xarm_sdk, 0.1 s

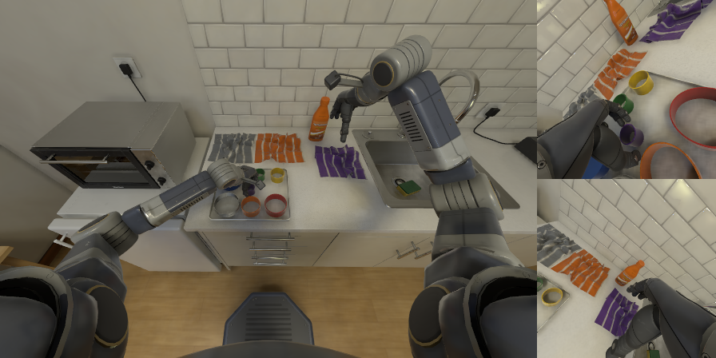R 577 -216 1210, 0 0 -100, 100 0 0, 96, tips 15 -12 123, 21 106 124, 4 106 125, -13 107 122, -28 104 102. L 533 74 947, 0 0 -100, -94 35 0, 52, tips 15 -13 124, 24 -80 125, 6 -80 125, -10 -40 66, -21 -39 60. Base. Head 0 52. Camera 110 -1 1540, 62 0 -78, 0 -100 0
right.set_servo_cartesian([577.3, -215.5, 1209.8, -179.9, 0.0, 90.0])
right.set_gripper_position(850)
right.move_thumb(14.9, -12.0, 123.1)
right.move_index(21.1, 105.6, 124.2)
right.move_middle(3.9, 106.3, 125.3)
right.move_ring(-12.6, 106.7, 121.6)
right.move_little(-28.2, 104.4, 102.2)
left.set_servo_cartesian([533.4, 74.0, 947.3, 179.9, 0.1, -110.2])
left.set_gripper_position(461)
left.move_thumb(15.3, -13.3, 124.4)
left.move_index(23.8, -80.3, 125.4)
left.move_middle(5.8, -80.4, 125.4)
left.move_ring(-10.0, -40.1, 66.0)
left.move_little(-20.8, -39.0, 59.6)
base.move(0.0, 0.0, 0.0)
head.move(-0.1, 51.5)

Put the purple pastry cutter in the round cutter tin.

right.set_servo_cartesian([577.3, -215.4, 1209.8, -179.9, 0.0, 90.0])
left.set_servo_cartesian([533.2, 73.9, 947.4, 179.9, 0.1, -110.3])
left.set_gripper_position(392)
left.move_thumb(15.3, -17.8, 124.4)
left.move_index(23.8, -75.8, 125.3)
left.move_middle(6.8, -75.9, 125.4)
left.move_ring(-10.1, -40.2, 65.9)
left.move_little(-20.4, -39.0, 59.8)
